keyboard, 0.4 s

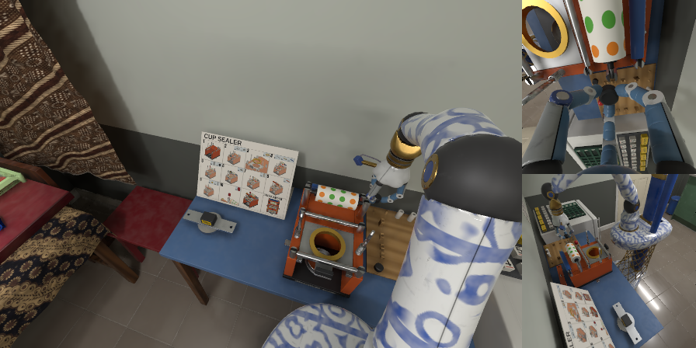R 356 554 433, 1 100 0, 84 -1 54, 22, tips 0 -19 146, 17 9 146, -15 10 146. Base. Camera 1605, 0 72 69, 100 0 0

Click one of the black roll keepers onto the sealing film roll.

> a8 f13 w9 x15
